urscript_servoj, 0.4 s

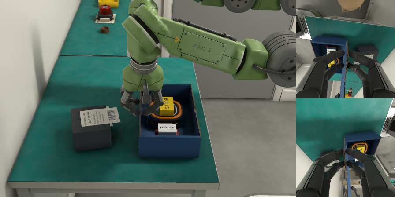R joints 8 31 45 35 145 144 -53, 642 -192 212, 3 35 -94, -100 8 0, 2, tips 18 -10 147, 18 8 146, -18 8 148, -18 -8 147. L joints 1 27 54 28 68 -136 -120, 640 142 208, 3 -27 -96, 100 9 0, 6, tips 18 12 145, 18 -10 145, -18 -11 145, -18 11 145. Torso joints 741. Base. Camera 636 880 749, -1 -82 -57, -100 0 2
servoj([0.1473, 0.5412, 0.7799, 0.6144, 2.5326, 2.5056, -0.9203]) # right
rq_move(251) # right
set_thumb([0.018, -0.010, 0.147]) # right
set_index([0.018, 0.008, 0.146]) # right
set_middle([-0.018, 0.008, 0.148]) # right
set_ring([-0.018, -0.008, 0.147]) # right
servoj([0.0248, 0.4721, 0.9426, 0.4914, 1.1884, -2.3808, -2.0875]) # left
rq_move(242) # left
set_thumb([0.018, 0.012, 0.145]) # left
set_index([0.018, -0.010, 0.145]) # left
set_middle([-0.018, -0.011, 0.145]) # left
set_ring([-0.018, 0.011, 0.145]) # left
set_torso([0.741])
set_base([0.000, 0.000, 0.0000])

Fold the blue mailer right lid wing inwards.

servoj([0.1328, 0.3119, 0.8530, 0.9132, 2.5155, 2.4957, -0.4817]) # right
rq_move(255) # right
set_thumb([0.018, 0.017, 0.131]) # right
set_index([0.018, -0.026, 0.123]) # right
set_middle([-0.018, -0.029, 0.121]) # right
set_ring([-0.018, 0.026, 0.123]) # right
servoj([0.0072, 0.2092, 1.1596, 0.6045, 1.1018, -2.2885, -1.7501]) # left
rq_move(227) # left
set_thumb([0.018, 0.015, 0.146]) # left
set_index([0.018, -0.014, 0.146]) # left
set_middle([-0.018, -0.015, 0.146]) # left
set_ring([-0.018, 0.015, 0.147]) # left
set_base([0.000, 0.000, 0.0004])
